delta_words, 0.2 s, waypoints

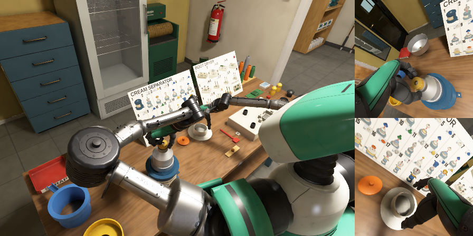R 180 774 903, 0 100 0, -66 0 75, 96, tips 15 -9 124, 24 102 125, 7 102 125, -10 41 66, -22 39 59. L -23 596 561, 1 100 0, 96 -1 -27, 42, tips 14 -19 125, 24 -75 126, 6 -76 125, -10 -40 66, -21 -39 59. Camera 1586, 4 64 77, 100 -6 0

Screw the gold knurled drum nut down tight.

R up 1 near 1 close 1t500500500i500500500m500500499r500500499l501500499 L right 0 tipnear 1 ccw 26 tipleft 1 open 1t499500500m500500500r500500500l501500498
